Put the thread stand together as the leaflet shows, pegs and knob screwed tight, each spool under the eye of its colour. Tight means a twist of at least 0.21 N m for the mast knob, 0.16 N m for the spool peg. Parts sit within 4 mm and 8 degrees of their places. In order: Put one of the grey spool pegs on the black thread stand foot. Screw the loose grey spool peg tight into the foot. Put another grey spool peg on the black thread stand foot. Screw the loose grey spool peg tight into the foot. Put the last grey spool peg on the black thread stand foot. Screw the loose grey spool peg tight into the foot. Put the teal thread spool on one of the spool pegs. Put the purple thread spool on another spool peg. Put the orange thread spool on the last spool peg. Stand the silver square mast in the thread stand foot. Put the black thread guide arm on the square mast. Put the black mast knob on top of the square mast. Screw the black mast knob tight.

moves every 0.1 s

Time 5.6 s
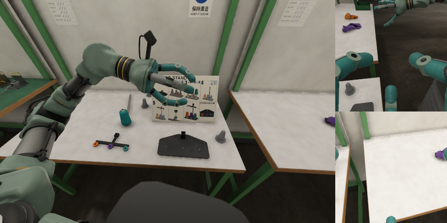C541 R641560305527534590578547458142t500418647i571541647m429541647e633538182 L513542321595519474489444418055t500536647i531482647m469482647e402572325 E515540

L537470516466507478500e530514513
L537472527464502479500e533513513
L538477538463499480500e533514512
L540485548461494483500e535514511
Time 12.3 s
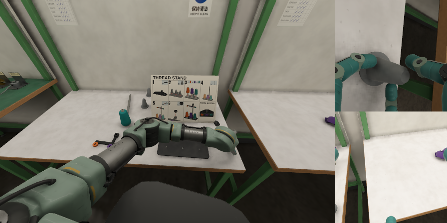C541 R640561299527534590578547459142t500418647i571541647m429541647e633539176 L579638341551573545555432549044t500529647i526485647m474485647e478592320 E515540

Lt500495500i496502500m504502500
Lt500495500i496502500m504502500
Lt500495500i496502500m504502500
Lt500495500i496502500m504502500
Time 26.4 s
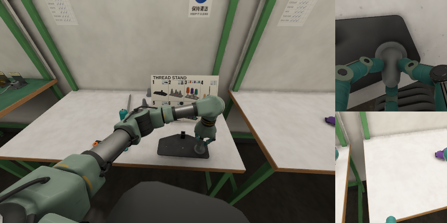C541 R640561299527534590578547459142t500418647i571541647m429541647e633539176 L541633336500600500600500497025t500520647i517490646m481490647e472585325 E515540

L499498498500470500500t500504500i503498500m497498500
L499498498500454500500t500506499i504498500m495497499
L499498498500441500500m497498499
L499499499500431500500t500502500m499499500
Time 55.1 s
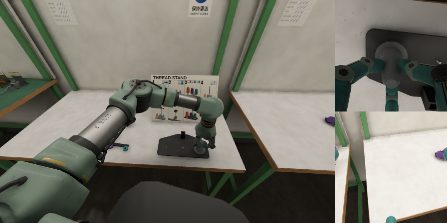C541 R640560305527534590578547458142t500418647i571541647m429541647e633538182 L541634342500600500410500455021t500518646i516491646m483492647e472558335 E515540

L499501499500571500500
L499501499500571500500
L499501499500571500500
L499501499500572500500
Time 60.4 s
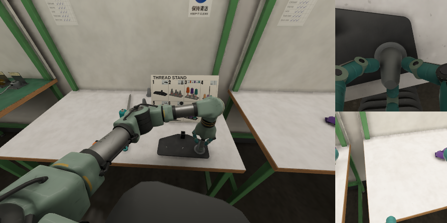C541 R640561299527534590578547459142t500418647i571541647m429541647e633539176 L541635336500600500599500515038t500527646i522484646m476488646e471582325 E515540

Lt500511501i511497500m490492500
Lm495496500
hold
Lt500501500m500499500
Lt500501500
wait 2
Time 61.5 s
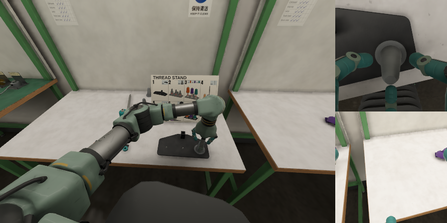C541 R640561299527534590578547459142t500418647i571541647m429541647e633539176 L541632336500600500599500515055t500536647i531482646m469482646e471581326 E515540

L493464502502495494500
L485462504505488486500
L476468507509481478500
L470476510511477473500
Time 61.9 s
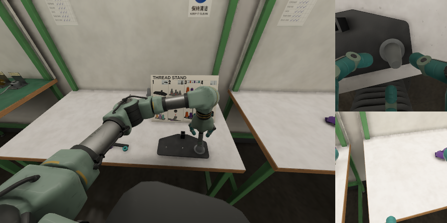C541 R640561299527534590578547459142t500418647i571541647m429541647e633539176 L537621338514599507595485527055t500536647i531482646m469482646e462576329 E515540

L467485511512474470500
L466491512512473469500e429542489
L466495512512473468500e432550480
L466498512513473468500
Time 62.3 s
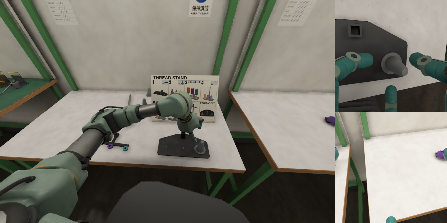C541 R640560305527534590578547458142t500418647i571541647m429541647e633538182 L528618349540588527574452547056t500536647i531482646m469482646e441586334 E515540

L468501511512474469500
L470503510512475471500
L474504509510479475500
L478504507509483480500
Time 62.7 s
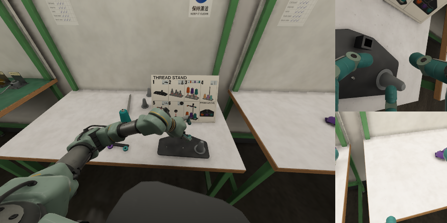C541 R640560305527534590578547458142t500418647i571541647m429541647e633538182 L520619353554569548542428555056t500536647i531482646m469482646e424602323 E515540

L484503505506488486500
L491501502504493492500
hold
L498499500
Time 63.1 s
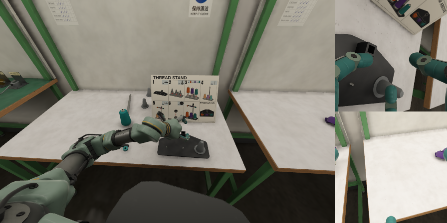C541 R641560305527534590578547458142t500418647i571541647m429541647e633538182 L517619354556562556531422555056t500536647i531482646m469482646e419609317 E515540

hold
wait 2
L499499499 B499503497
B497509490
B494518481
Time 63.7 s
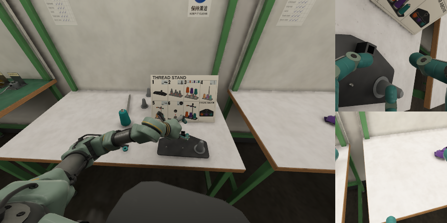C541 R640561304528535590577547458142t500418647i571541647m429541647e632538181 L517619354556562555531422555056t500536647i531482646m469482646e418609317 E515540

B491527472
B488535463
B486543454
B485550447
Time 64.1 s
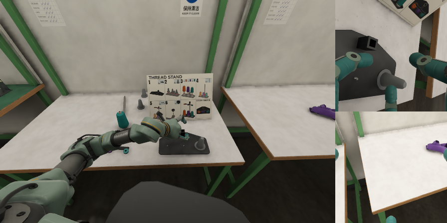C541 R642559301528534590577547458142t500418647i571541647m429541647e633537178 L519618352557561555532422554056t500536647i531482646m469482646e420608316 E515540

B483556440
B482561435
B481566430
B480569427
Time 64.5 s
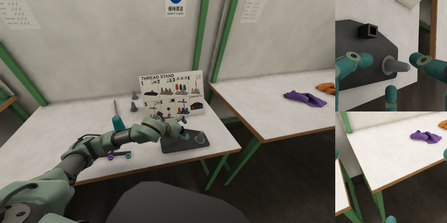C540 R640558298529534589577547457142t500418647i571541647m429541647e630536176 L518617350557561555532422554056t500536647i531482646m469482646e419607315 E515540

B479571425
B480572425
B480572425
B480570426
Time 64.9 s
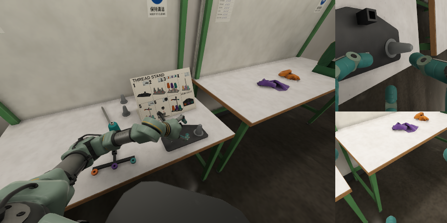C540 R641558301529534589577547457142t500418647i571541647m429541647e631536179 L519617353557561554532422554056t500536647i531482646m469482646e420606319 E515540

B480567429
B482563433
B483558438
B484552444
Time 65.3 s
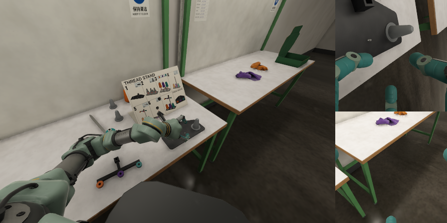C541 R637561297530534589576547456142t500418647i571541647m429541647e626539175 L516620351558561554533422554056t500536647i531482646m469482646e417610317 E515540

B486546452
B488538460
B490530468
B493521477
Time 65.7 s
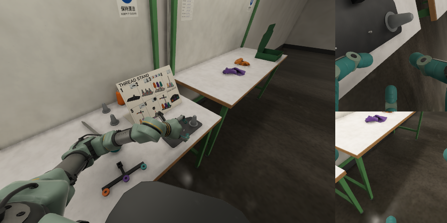C541 R643559303528534590578547458142t500418647i571541647m429541647e636538180 L520618353556561555531422555056t500536647i531482646m469482646e423608316 E515540

B496513486
hold
hold
hold
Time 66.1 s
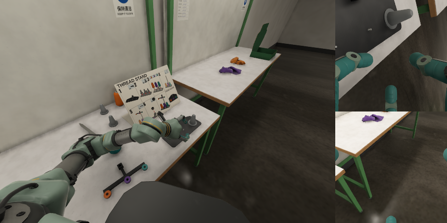C541 R643560305527534590578547458142t500418647i571541647m429541647e636538182 L519619354556561556531422555056t500536647i531482646m469482646e422608317 E515540

hold
hold
hold
hold
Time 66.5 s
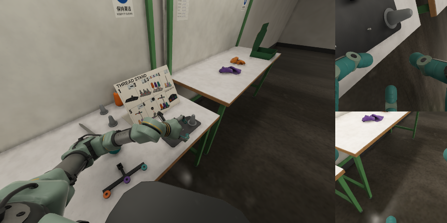C541 R642560305527534590578547458142t500418647i571541647m429541647e635538182 L519618354556561556531422555056t500536647i531482646m469482646e421608317 E515540

hold
hold
hold
hold
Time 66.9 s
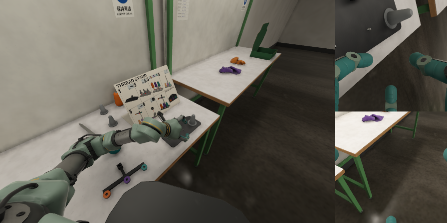C541 R642560305527534590578547458142t500418647i571541647m429541647e635538182 L519619354556561556531422555056t500536647i531482646m469482646e421608317 E515540

L493490500496494496500
L486481501491487491500
L477467503484477485500
L470457505478470479500
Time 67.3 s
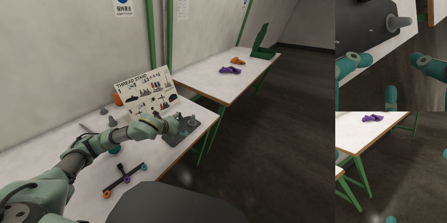C541 R642560305527534590578547458142t500418647i571541647m429541647e635538182 L515613355554562557515426566056t500536647i531482646m469482646e420607318 E515540

L464447506473463475500
L459441507470458471500
L455439507470454469500
L451441506470452467500
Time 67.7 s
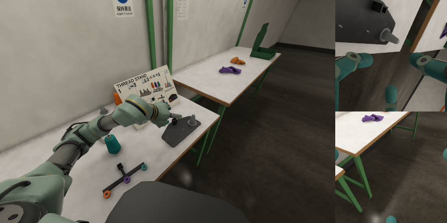C541 R642560305527534590578547458142t500418647i571541647m429541647e635538182 L502596357547565560463453580056t500536647i531482646m469482646e416597323 E515540

L446446505471450465500
L442451504472449464500
L439455504473448463500e455450492
L438459503474448463500e454452486
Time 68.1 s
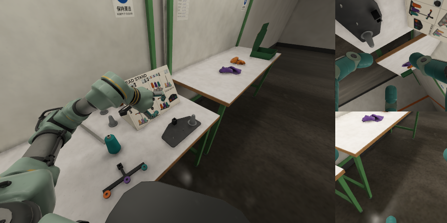C541 R642560305527534590578547458142t500418647i571541647m429541647e635538182 L485581359538567564415498553056t500536647i531482646m469482646e405580324 E515540

L437460503475448462500e454455480
L437461504476447462500e454456476
L437462506478447461500e459461473
L438464509480447461500
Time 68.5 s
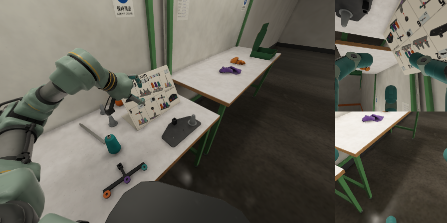C541 R642560305527534590578547458142t500418647i571541647m429541647e635538182 L466569361530569566409542497056t500536647i531482646m469482646e390566317 E515540

L440468515482446461500
L442473523483446461500
L444477531485446460500
L445481538487446460500
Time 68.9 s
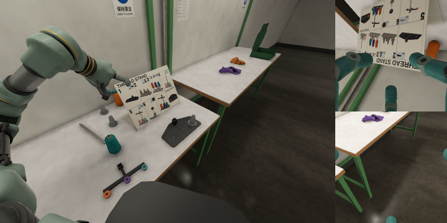C541 R642560305527534590578547458142t500418647i571541647m429541647e635538182 L448561368521571567451567444056t500536647i531482646m469482646e381559309 E515540

L446483542489445460500
L447484544490445460500
L447484544492445460500
L447485544494445460500e505497506
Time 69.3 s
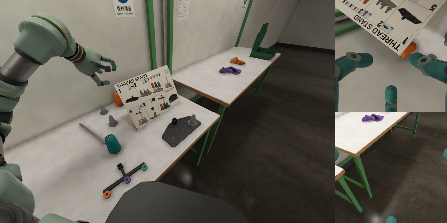C541 R642560305527534590578547458142t500418647i571541647m429541647e635538182 L431557382511572568520566427056t500536647i531482646m469482646e380556307 E515540

L446489545495445460500
L446496545496447461500
L448511544497455467500
L452528540498464474500
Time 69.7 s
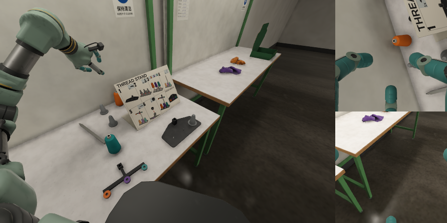C541 R642560305527534590578547458142t500418647i571541647m429541647e635538182 L415556396503573568576543451056t500536647i531482646m469482646e382556309 E515540

L458546533499477484500
L465558527
L469565523
L471567521
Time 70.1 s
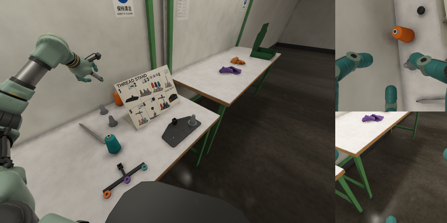C541 R642560305527534590578547458142t500418647i571541647m429541647e635538182 L404574405500574568587533463056t500536647i531482646m469482646e381562308 E515540

L472568520
L473569520
L473569520
L473568520
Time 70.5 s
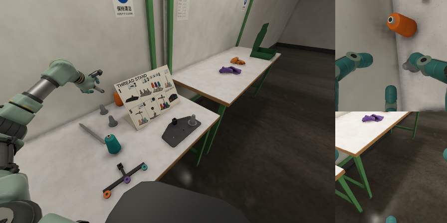C541 R642559305527534590578547458142t500418647i571541647m429541647e635538182 L395596412500573568587534463056t500536647i531482646m469482646e380570306 E515540

L473568520
L474565519
L478556516
L482545513
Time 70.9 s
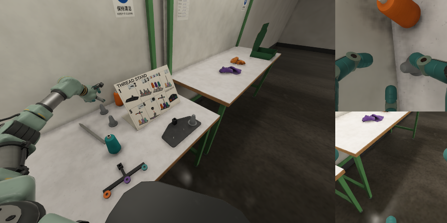C541 R642560305527534590578547458142t500418647i571541647m429541647e635538182 L388615418500573568587534463056t500536647i531482646m469482646e384577307 E515540

L487533509
L490523506
L494514503
hold
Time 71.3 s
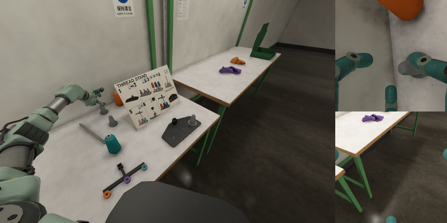C541 R642560305527534590578547458142t500418647i571541647m429541647e635538181 L385623420500573568587534463056t500536647i531482646m469482646e387581309 E515540

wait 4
L501498499
hold
L502498499
hold
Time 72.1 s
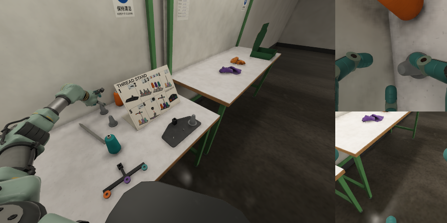C541 R642559305527534590578547458142t500418647i571541647m429541647e635538182 L385623420500573568587534463056t500536647i531482646m469482646e387581310 E515540

L501498499
hold
hold
L500504499
L500511499
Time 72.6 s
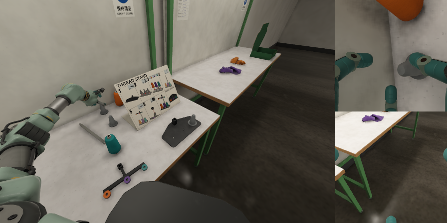C541 R642560305527534590578547458142t500418647i571541647m429541647e635538182 L385624421500573568587534463056t500536647i531482646m469482646e387581310 E515540

L500522499
L499528499
L499529499
L500525498
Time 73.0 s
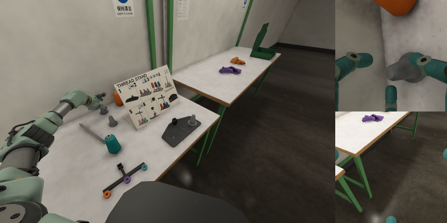C541 R642560305527534590578547458142t500418647i571541647m429541647e635538182 L385632421500573568587534463056t500536647i531482646m469482646e389585310 E515540

L500518499
L500512499
L500507499
hold
